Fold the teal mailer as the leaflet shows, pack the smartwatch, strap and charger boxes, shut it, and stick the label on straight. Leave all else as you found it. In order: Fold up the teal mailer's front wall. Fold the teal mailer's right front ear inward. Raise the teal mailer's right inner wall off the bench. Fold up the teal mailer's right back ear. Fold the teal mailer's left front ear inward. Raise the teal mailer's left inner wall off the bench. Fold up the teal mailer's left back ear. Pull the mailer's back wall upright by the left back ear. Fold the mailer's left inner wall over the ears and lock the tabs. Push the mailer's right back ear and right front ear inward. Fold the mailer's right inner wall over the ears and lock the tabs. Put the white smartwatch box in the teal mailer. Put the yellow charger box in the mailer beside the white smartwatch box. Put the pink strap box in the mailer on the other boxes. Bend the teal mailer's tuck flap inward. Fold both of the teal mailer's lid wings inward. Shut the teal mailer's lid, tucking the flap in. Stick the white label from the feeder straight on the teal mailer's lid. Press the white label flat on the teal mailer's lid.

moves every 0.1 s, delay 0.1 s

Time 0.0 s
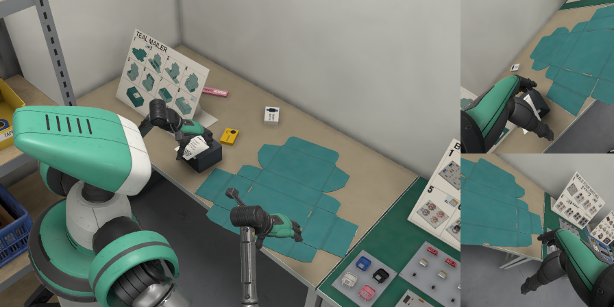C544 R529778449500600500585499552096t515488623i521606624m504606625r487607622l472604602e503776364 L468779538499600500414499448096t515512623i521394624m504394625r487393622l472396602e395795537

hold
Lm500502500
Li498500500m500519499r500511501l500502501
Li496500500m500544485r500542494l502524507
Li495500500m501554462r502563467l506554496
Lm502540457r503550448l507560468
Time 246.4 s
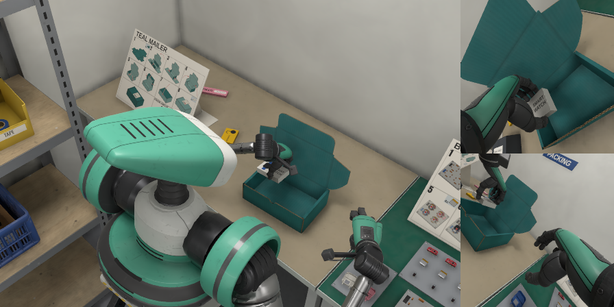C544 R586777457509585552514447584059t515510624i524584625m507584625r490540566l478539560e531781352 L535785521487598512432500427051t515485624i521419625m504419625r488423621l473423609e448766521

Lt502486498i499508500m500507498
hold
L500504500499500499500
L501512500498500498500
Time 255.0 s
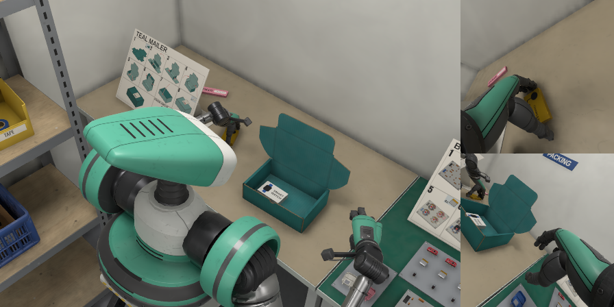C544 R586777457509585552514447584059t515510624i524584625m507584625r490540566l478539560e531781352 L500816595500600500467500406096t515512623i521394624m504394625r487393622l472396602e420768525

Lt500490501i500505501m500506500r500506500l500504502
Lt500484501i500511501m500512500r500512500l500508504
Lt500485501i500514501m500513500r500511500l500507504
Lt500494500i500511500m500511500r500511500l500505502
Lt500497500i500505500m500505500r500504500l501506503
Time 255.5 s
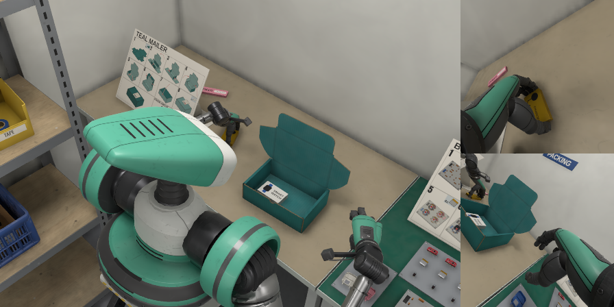C544 R586777457509585552514447584059t515510624i524584625m507584625r490540566l478539560e531781352 L500816595500600500467500406075t515498624i521408625m504407625r487406622l472404606e420768525

Lt500493500i501500500m500499500r500505500l501506502
Lt500486500i500501500m500499500
Lt500481500i500505501m500501500r500501500l500502501
Li500507501m500504500
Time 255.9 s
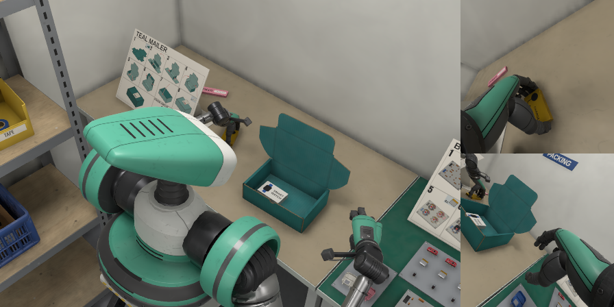C544 R586777457509585552514447584059t515510624i524584625m507584625r490540566l478539560e531781352 L499816595500600500467500406074t516496624i521407625m504406625r487407622l473409609e420768525

Li500509501m500506500l500501501
Lt499484500
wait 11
L499497500
L499494500t498484499r501503500
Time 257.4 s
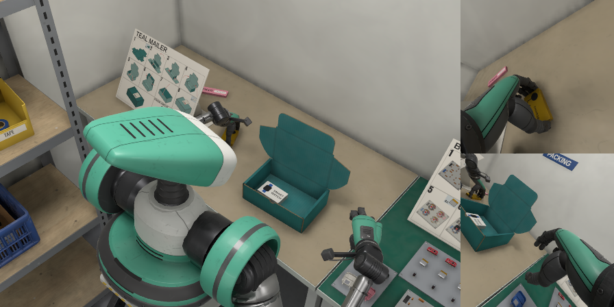C544 R586777457509585552514447584059t515510624i524584625m507584625r490540566l478539560e531781352 L500816595500600500467500406073t516495625i521407625m504407625r487406622l473411609e420768525

L500488500
L501482499
L500472500
L499464500
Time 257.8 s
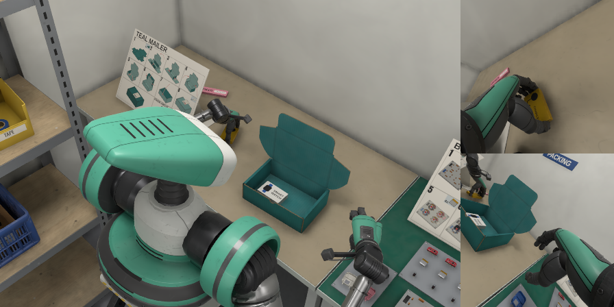C544 R586777457509585552514447584059t515510624i524584625m507584625r490540566l478539560e531781352 L499811595500600500467500406073t515495624i521407626m504407625r488406622l473411609e419766526

L499458500
L500457499499500500500
L500465499t501484500e501487508
L500475500
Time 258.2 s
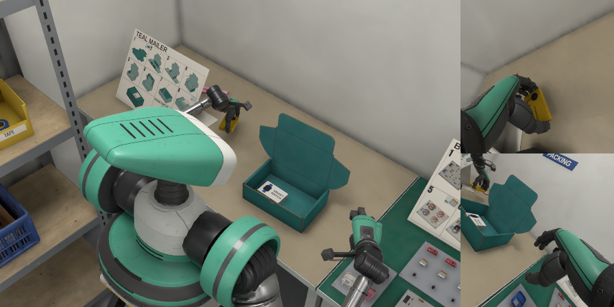C544 R586777457509585552514447584059t515510624i524584625m507584625r490540566l478539560e531781352 L499794595500600500467500406073t515495624i521407626m504407625r488406622l473411609e419761529

L500488500
L500495500
hold
hold
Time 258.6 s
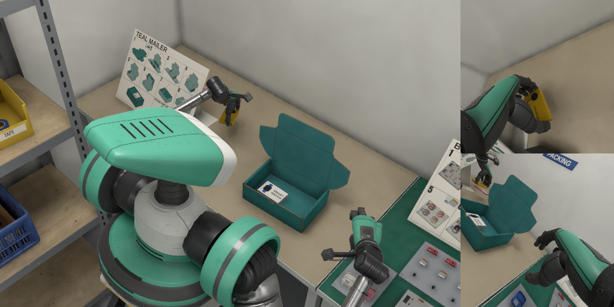C544 R586777457509585552514447584059t515510624i524584625m507584625r490540566l478539560e531781352 L499790595500600500467500406073t515495625i521407626m504407625r488407622l473411609e419760530

L500499492500502500500
L499498482500503500500
L499496468500505500500
L499495457500507500500
L498494450500508500500
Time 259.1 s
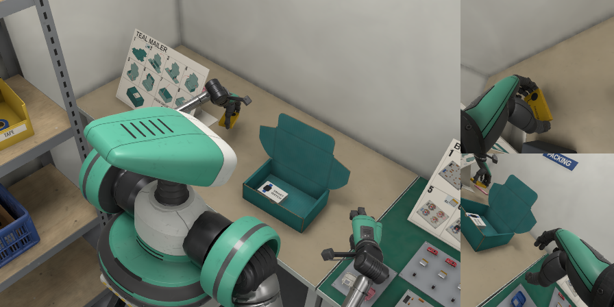C544 R586777457509585552514447584059t515510624i524584625m507584625r490540566l478539560e531781352 L499789586500600500462500407073t515495625i521407626m504407625r488407622l473411609e413762528

L498494448500508500500
L498494448499508500500
L499495448499508501500
L504495451499508501500
